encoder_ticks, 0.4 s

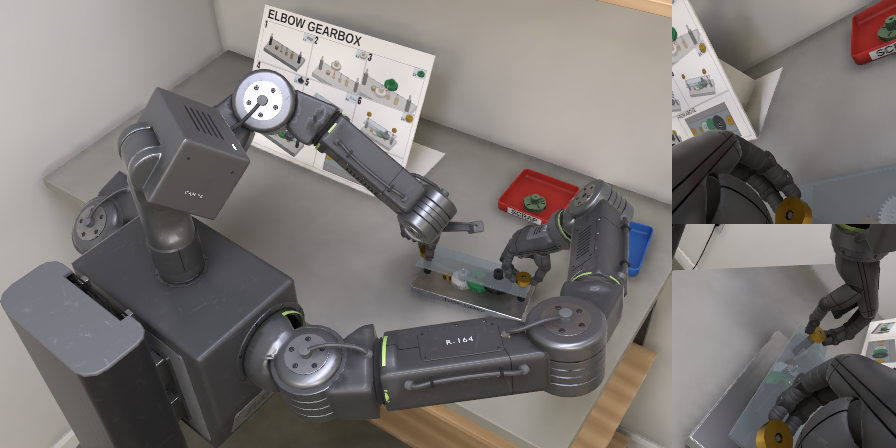R joints 100 53 -106 79 135 -79 -87, 517 -257 921, 0 1 -100, -26 97 1, 19, tips 13 24 104, 20 56 105, 5 56 105, -8 35 48, -18 34 43. L joints 122 -16 -123 86 101 -81 136, 473 -90 921, 0 -1 -100, -71 -70 0, 18, tips 13 -24 104, 20 -55 105, 4 -55 105, -8 -34 48, -18 -34 44. Torso joints 643. Base. Camera -303 -671 1909, 51 52 -69, 66 -75 -8
3185,2652,841,2944,3582,1150,1062,19,13,24,104,20,56,105,5,56,105,-8,35,48,-18,34,43,3436,1865,650,3022,3193,1127,3594,18,13,-24,104,20,-55,105,4,-55,105,-8,-34,48,-18,-34,44,643,0,0,2048

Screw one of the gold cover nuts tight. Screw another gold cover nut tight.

3248,2762,785,3130,3464,1408,1461,4,12,39,100,19,52,104,5,48,103,-9,36,47,-18,34,43,3391,1981,719,3159,2974,1183,3437,3,14,-44,97,18,-44,102,4,-44,101,-9,-35,47,-18,-35,43,642,0,0,2048
